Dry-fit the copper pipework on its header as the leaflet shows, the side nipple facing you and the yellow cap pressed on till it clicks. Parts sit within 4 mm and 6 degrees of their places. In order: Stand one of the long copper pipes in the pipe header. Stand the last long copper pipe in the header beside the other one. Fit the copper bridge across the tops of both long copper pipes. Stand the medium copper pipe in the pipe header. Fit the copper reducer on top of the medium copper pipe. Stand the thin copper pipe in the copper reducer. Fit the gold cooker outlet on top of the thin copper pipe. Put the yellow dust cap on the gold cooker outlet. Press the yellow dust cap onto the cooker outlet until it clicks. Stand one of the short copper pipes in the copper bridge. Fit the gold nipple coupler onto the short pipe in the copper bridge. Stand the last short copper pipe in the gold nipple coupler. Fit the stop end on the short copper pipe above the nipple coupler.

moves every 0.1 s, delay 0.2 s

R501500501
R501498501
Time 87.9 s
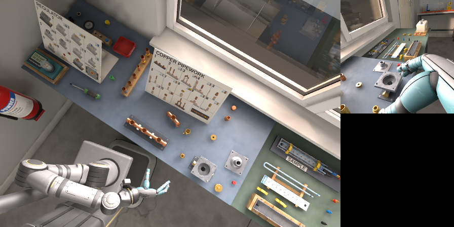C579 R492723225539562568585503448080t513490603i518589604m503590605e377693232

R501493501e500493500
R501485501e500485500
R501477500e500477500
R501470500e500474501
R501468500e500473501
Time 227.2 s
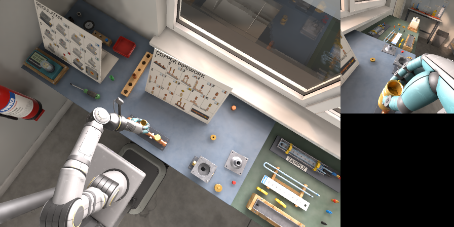C579 R471717282527590534579499439021t513522604i518556605m504557605e433644209

R477504500
hold
hold
R500500500500500501500
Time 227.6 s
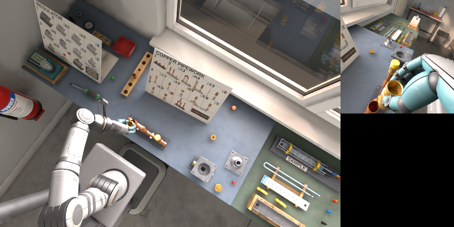C579 R461718281526591533580499440021t513522604i518556605m504557605e433644209

Rt501506499
R501499500
hold
R501499502
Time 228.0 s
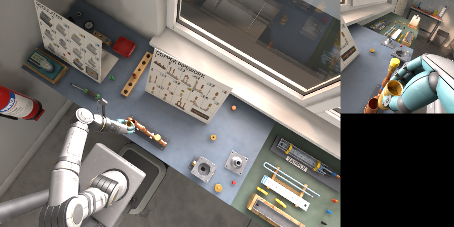C579 R461718281525591533580500440021t513522604i518556605m504557605e433644209

R502500503499500500500
R503500505
R503500506498500501500
R503500507
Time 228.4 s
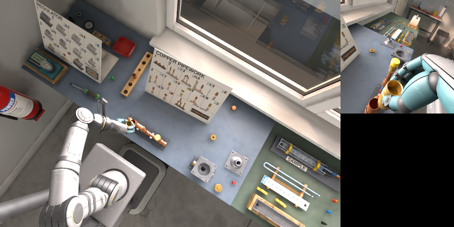C579 R461718282525591533580500440021t513523604i518556605m504557605e433644210

R503500507498500501500
R503501506
R503501506498499500500
R503502506
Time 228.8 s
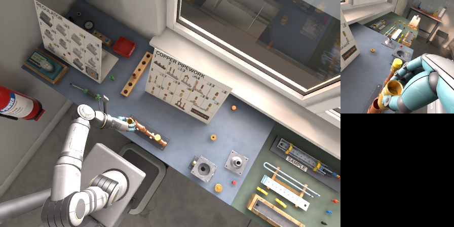C579 R462718284524592531580499440021t513523604i518556605m504557605e434643212

R503502506
R503503504499500501500
R502505502
R502506501
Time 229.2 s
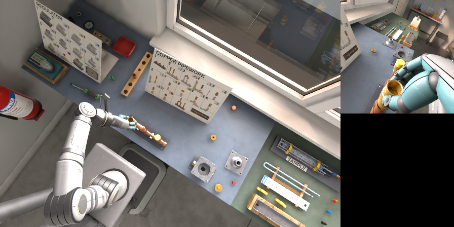C579 R462719286524592530580498440021t513523604i518556605m504557605e435643215

R501506501
R501506500
R501507500
R501507500
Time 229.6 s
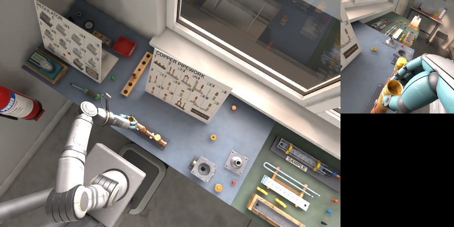C579 R462721286523593529580498440021t513523604i518556605m504557605e436643217

R501507500
R501507500
R501506500
R501506500
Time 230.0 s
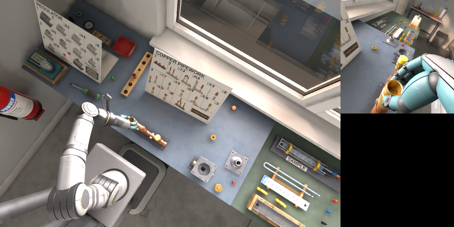C579 R462724286523593529580498440021t513523604i518556605m504557605e437643218

R501506500
R501506500
hold
hold
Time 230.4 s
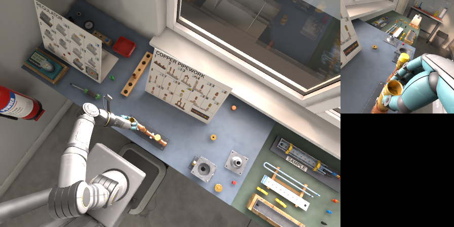C579 R463726286523593529580498440021t513523604i518556605m504557605e437643220

R501499500
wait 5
R501500500t500504500i499498500m500498500
Rt500501500i500499500m500499500
Rt500499500i500501500m500501500
Rt500499500i500501500m500502500
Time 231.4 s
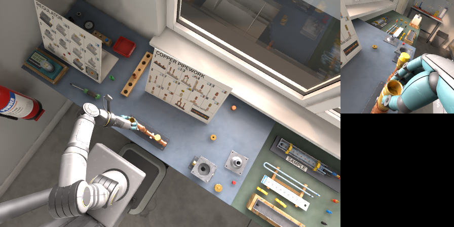C579 R463726286523593529580498440022t513522605i518557605m504557605e437643220

Rt500498500i500502500m500503500
Rt500498500i500503500m500503500
Rt500493500i500507500m500506500
Rt500493500m500506500
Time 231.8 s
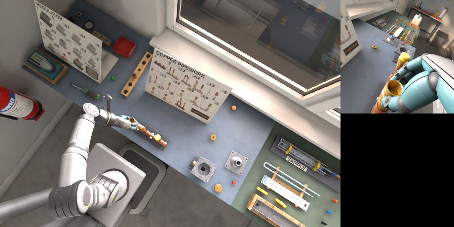C579 R463726286523593529580498440026t513520605i518558605m504560606e437643220

hold
Ri500502500
hold
hold
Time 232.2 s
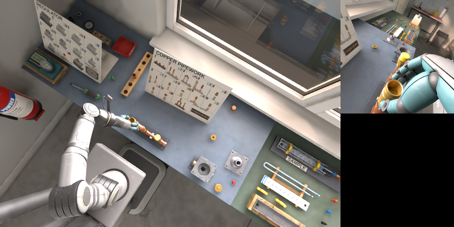C579 R463726286523593529580498440039t513514605i518565605m504566606e437643220

R500498500
R500493499
R501488500
R508488505498501501500
R516492515497501502500m500499500
R524498529496499503500
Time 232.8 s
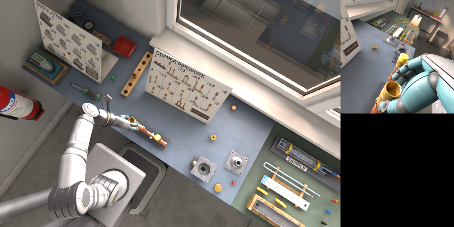C579 R462724286523593529580498440039t513513605i518565605m504566606e437643219

R527505542496497503500
R522514551496493503500
R515522556498490502500
R506529558500487500500
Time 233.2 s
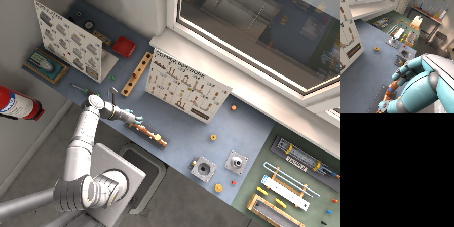C579 R468723293521595525581498441039t513513605i518565605m504565606e441644226

R498534557502485499500
R491537556503484499500
R487539554504484499500
R485540553505484499500
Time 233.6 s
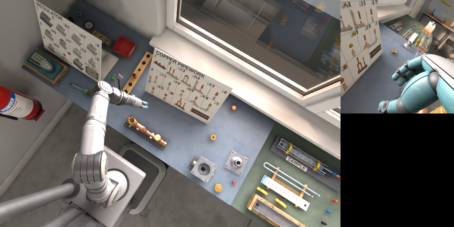C579 R471733314516595526588498453039t513513605i518565605m504565606e449652246

R483542551505483499500
R482543550505483499500
R480543548505483500500
R480544547505484500500
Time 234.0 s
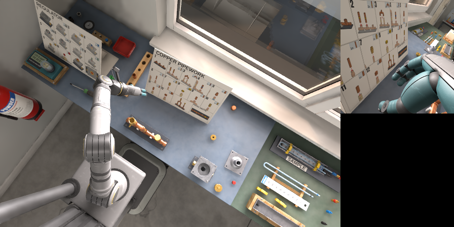C579 R467744330513594532594498467039t513513605i518565605m504565606e450660256

R480544545505484500500
R480543543505485500500
R481540538505486500500
R485532530504489500500
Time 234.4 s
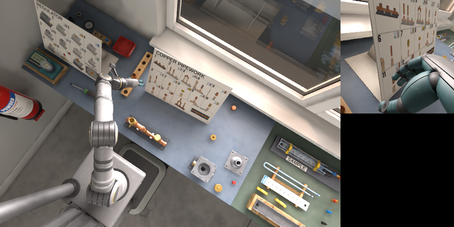C579 R461758346507592538599499485039t513513605i518565605m504565606e449672267

R489523521503492501500
R493513512
hold
hold
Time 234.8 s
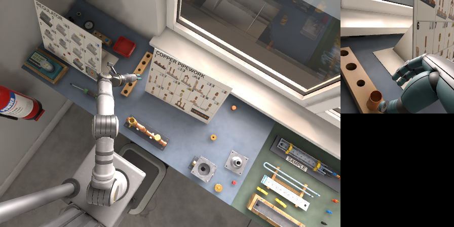C579 R455770357502591542600499498039t513513605i518565605m504565606e446683274

hold
R501499500500500500500
hold
hold
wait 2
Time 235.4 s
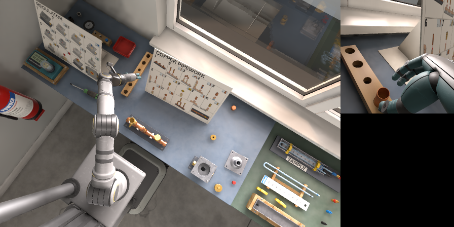C579 R455771358500591542600500499039t513513605i518565605m504565606e446685275

hold
R500499499
hold
hold
R501499499
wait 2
R501508502
R501516505t500503500i500497500m500497500
R501522508i500498500m500498500
R501521508t500506499i500497500m500498499
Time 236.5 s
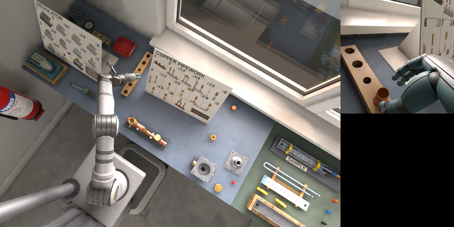C579 R455772358500591542600500499039t513513605i518565605m504565606e446685275

R501515505t500502500i500499500m500499500
Rt500505499i500496499m500497499
Rt500499500i500499500m500499500
Rt500502500i500498500m500498500
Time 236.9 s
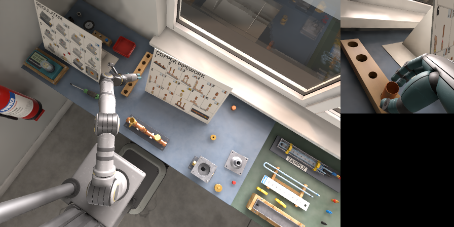C579 R455779361500591542600500499032t513518604i518562605m504562605e445692277

Rt500506500i500494500m500493500
Ri500493500m500494500
Rt500504500i500498500m500499500
Rt499500500i500499500m500499500
